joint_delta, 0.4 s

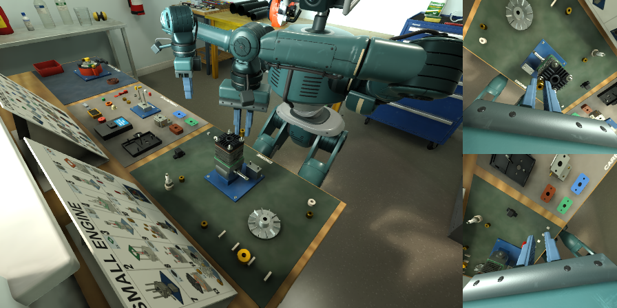R joints 114 58 -91 117 -69 101 -72, 372 -233 186, 0 0 -100, -73 -69 0, 20. L joints 118 19 -99 95 -63 89 101, 416 30 191, 0 0 -100, 46 -89 0, 15. Torso joints 263. Base. Camera 791 318 528, -56 -49 -67, -67 74 2

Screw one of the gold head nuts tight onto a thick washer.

L490501494504494491501494
